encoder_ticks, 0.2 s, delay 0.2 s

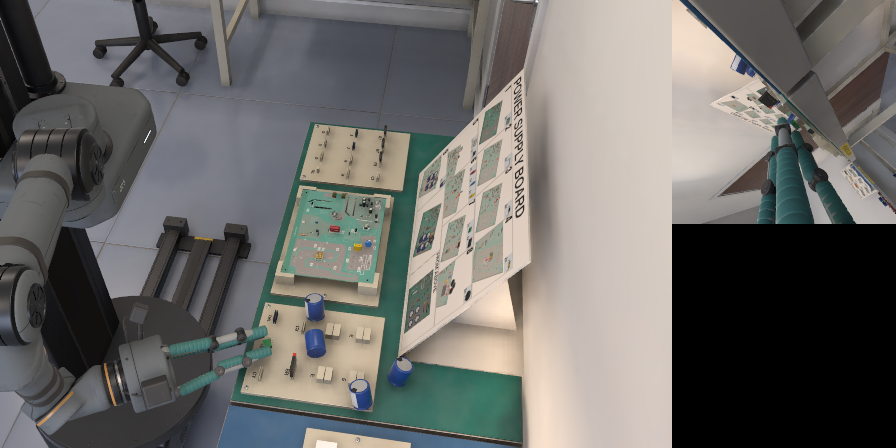R joints 61 17 75 117 40 101 -132, 445 -257 843, 86 50 -4, -4 -1 -100, 23. Torso joints 670. Base. Camera 655 -861 1775, -10 67 -73, 99 15 0
2744,2246,2900,3376,2508,3202,545,23,670,0,0,2048

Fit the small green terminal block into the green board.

2744,2247,2914,3364,2509,3200,543,23,670,0,0,2048
